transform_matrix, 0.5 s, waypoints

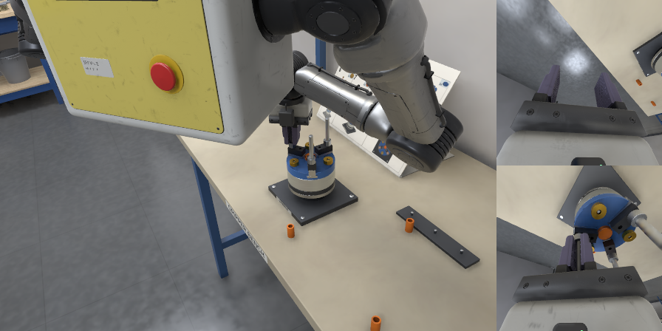R 354 -20 171, 0 0 -100, 16 -99 0, 9. L 348 261 229, 0 0 -100, -1 -100 0, 60. Base. Camera -427 -365 698, 70 43 -58, 45 -88 -11
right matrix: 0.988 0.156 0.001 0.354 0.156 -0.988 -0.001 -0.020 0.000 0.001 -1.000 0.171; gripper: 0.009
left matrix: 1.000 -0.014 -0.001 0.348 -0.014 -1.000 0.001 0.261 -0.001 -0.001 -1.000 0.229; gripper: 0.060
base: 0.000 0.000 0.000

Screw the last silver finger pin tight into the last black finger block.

right matrix: 0.690 -0.724 0.001 0.354 -0.724 -0.690 -0.002 -0.020 0.002 0.001 -1.000 0.170; gripper: 0.024
left matrix: 1.000 -0.014 0.000 0.348 -0.014 -1.000 0.001 0.261 0.000 -0.001 -1.000 0.229
